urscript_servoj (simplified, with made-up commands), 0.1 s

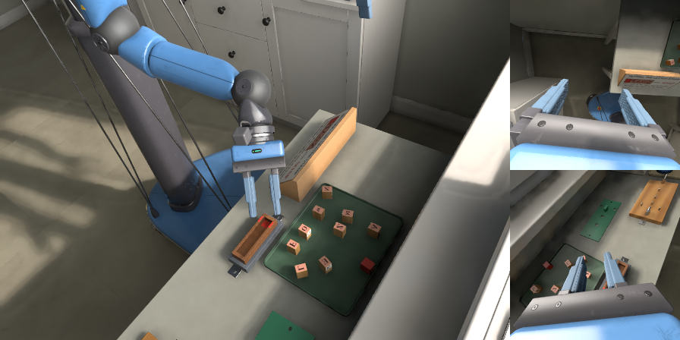R joints 20 -11 94 132 62 75, 370 -479 150, 13 -75 -64, -98 -18 0, 34. L joints -22 27 83 2 -101 168, 582 2 285, 14 -9 -99, -57 -82 0, 94. Torso joints 831. Base. Camera 509 -867 737, -22 62 -75, 97 16 -16
right: servoj([0.3512, -0.1920, 1.6331, 2.2974, 1.0870, 1.3148])
right: rq_move(162)
left: servoj([-0.3912, 0.4731, 1.4545, 0.0310, -1.7617, 2.9371])
left: rq_move(0)
set_torso([0.831])
set_base([0.000, 0.000, 0.0000])

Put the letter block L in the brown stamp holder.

right: servoj([0.3469, -0.1914, 1.6328, 2.2956, 1.0905, 1.3177])
left: servoj([-0.3883, 0.4739, 1.4518, 0.0327, -1.7602, 2.9347])
set_base([-0.005, -0.045, 0.0477])
